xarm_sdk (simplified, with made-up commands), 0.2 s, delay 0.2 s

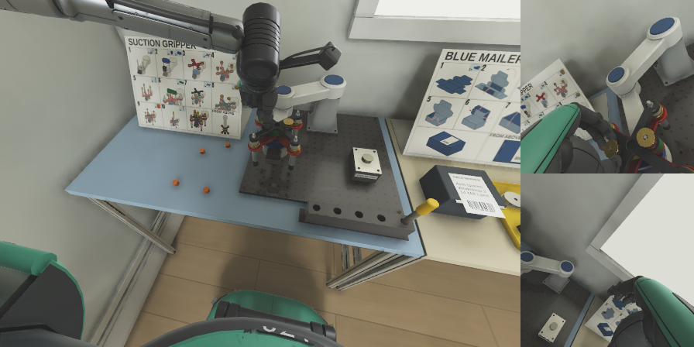R 477 -212 498, 0 -1 -100, 100 0 0, 96, tips 15 -12 123, 21 106 124, 4 106 125, -13 107 122, -28 104 102. L 515 86 189, 0 1 -100, -96 -27 0, 16, tips 18 -32 124, 24 -65 125, 6 -61 124, -10 -43 56, -22 -42 51. Base. Head 11 45. Camera 139 16 479, 59 14 -80, 19 -98 -3
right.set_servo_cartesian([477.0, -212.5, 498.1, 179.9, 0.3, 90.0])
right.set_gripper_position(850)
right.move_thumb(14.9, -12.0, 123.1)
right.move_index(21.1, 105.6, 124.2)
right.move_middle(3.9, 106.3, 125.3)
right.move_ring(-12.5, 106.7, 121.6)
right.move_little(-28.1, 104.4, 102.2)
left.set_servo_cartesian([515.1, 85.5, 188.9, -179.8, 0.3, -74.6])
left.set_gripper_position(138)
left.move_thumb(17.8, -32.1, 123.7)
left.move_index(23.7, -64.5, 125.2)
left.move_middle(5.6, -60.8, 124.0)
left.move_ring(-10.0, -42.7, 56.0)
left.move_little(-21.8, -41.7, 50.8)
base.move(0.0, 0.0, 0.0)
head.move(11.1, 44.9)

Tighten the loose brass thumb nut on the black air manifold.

right.set_servo_cartesian([477.9, -212.9, 497.7, 179.9, 0.3, 90.0])
left.set_servo_cartesian([515.5, 84.9, 188.4, -179.8, 0.3, -74.1])
left.set_gripper_position(0)
left.move_thumb(12.6, -58.2, 112.7)
left.move_index(21.2, -50.4, 120.6)
left.move_middle(5.6, -53.6, 120.9)
left.move_ring(-10.2, -43.0, 55.8)
left.move_little(-21.0, -40.9, 51.3)
